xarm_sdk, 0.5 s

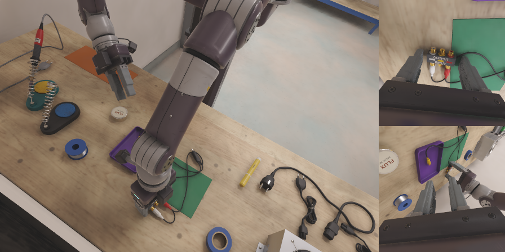R 430 -14 133, 36 72 -59, -30 69 66, 28. L 595 209 19, 3 8 -100, -98 21 -1, 68. Camera 749 288 588, -58 -17 -79, -50 85 18
right.set_servo_cartesian([430.3, -14.4, 132.7, 131.7, 27.8, 176.2])
right.set_gripper_position(251)
left.set_servo_cartesian([594.8, 208.9, 19.2, -179.2, 5.1, -102.2])
left.set_gripper_position(611)

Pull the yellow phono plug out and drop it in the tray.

right.set_servo_cartesian([430.1, -14.5, 132.9, 131.7, 27.9, 176.2])
left.set_servo_cartesian([579.5, 204.5, 85.4, -179.1, 5.2, -102.2])
